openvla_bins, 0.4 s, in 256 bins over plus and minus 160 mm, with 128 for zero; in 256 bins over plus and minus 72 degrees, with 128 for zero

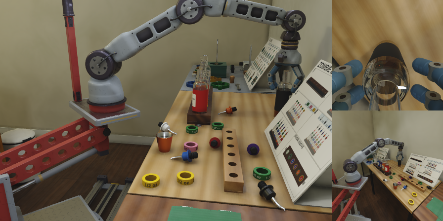R 468 -93 1129, 1 95 32, -78 -19 59, 59, tips 18 -38 146, 18 38 147, -18 37 146, -18 -38 147. Base. Camera 400, -1 -95 -31

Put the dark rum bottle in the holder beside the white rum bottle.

128 128 128 128 127 128 109 128 130 128 128 126 128 128 125 128 128 131 128 128 128 128
